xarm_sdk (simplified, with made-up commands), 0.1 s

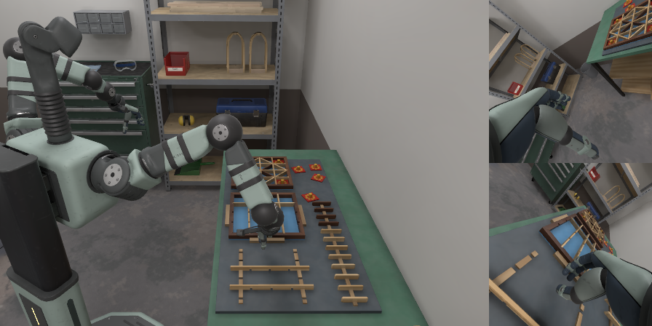R 308 -513 72, 1 -1 -100, 86 50 0, 17, tips 13 25 104, 20 54 105, 5 54 106, -8 34 56. L 482 183 253, 0 0 -100, -100 0 0, 81, tips 13 10 103, 18 -89 104, 3 -89 105, -11 -90 102. Base. Camera -469 -877 834, 76 43 -48, 49 -87 1
right.set_servo_cartesian([308.2, -513.1, 71.8, 180.0, 0.8, 120.1])
right.set_gripper_position(177)
right.move_thumb(12.6, 24.8, 104.3)
right.move_index(19.9, 54.2, 105.3)
right.move_middle(4.8, 54.1, 105.5)
right.move_ring(-8.3, 33.9, 55.5)
left.set_servo_cartesian([482.4, 183.1, 253.5, 179.9, 0.1, -90.0])
left.set_gripper_position(850)
left.move_thumb(12.6, 10.3, 103.3)
left.move_index(17.8, -89.0, 104.3)
left.move_middle(3.4, -89.5, 105.3)
left.move_ring(-10.6, -90.1, 102.1)
base.move(0.0, 0.0, 0.0)

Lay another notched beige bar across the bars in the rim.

right.set_servo_cartesian([270.7, -534.3, 65.8, 179.9, 0.0, 120.1])
right.move_thumb(12.6, 24.9, 104.3)
right.move_index(19.6, 54.2, 105.3)
right.move_middle(4.8, 54.2, 105.5)
right.move_ring(-8.3, 33.9, 55.6)
left.set_servo_cartesian([482.4, 183.2, 253.5, 180.0, 0.1, -90.0])
